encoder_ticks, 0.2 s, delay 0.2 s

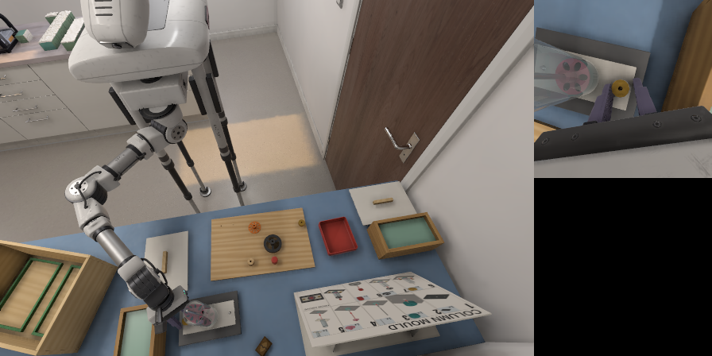R joints 47 93 -96 88 -94 59 16, 891 9 40, 38 20 -90, 45 -89 0, 32. Torso joints 664. Base. Camera 985 313 932, -55 4 -83, 15 99 -5
2585,3102,955,3048,983,2724,2227,32,664,0,0,2048

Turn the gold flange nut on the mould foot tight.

2587,3109,951,3074,969,2722,2259,31,664,0,0,2047
